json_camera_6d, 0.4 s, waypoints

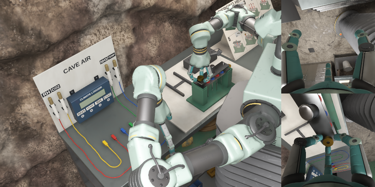R 278 -75 1492, 14 72 67, -27 68 -68, 35, tips 0 -25 147, 23 13 146, -22 12 147. L 57 132 1055, 14 73 67, 50 -64 59, 142, tips 0 82 147, 71 -41 147, -71 -41 147. Base. Camera 1159, -14 -73 -67
{"right": {"position": [0.278, -0.075, 1.492], "rotation": [0.951, 0.087, -0.295, -0.273, 0.683, -0.677], "gripper": 0.035, "thumb": [0.000, -0.025, 0.147], "index": [0.023, 0.013, 0.146], "middle": [-0.022, 0.012, 0.147]}, "left": {"position": [0.057, 0.132, 1.055], "rotation": [-0.856, -0.251, 0.452, 0.497, -0.639, 0.587], "gripper": 0.142, "thumb": [0.000, 0.082, 0.147], "index": [0.071, -0.041, 0.147], "middle": [-0.071, -0.041, 0.147]}, "base": [0.000, 0.000, 0.000]}

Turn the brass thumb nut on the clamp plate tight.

{"right": {"position": [0.278, -0.075, 1.492], "rotation": [0.732, -0.535, 0.422, 0.667, 0.435, -0.605], "gripper": 0.039, "thumb": [0.000, -0.027, 0.147], "index": [0.024, 0.014, 0.146], "middle": [-0.024, 0.014, 0.147]}, "left": {"position": [0.057, 0.132, 1.055], "rotation": [-0.856, -0.251, 0.452, 0.498, -0.639, 0.587], "gripper": 0.142, "thumb": [0.000, 0.082, 0.147], "index": [0.071, -0.041, 0.147], "middle": [-0.071, -0.041, 0.147]}, "base": [0.000, 0.000, 0.000]}
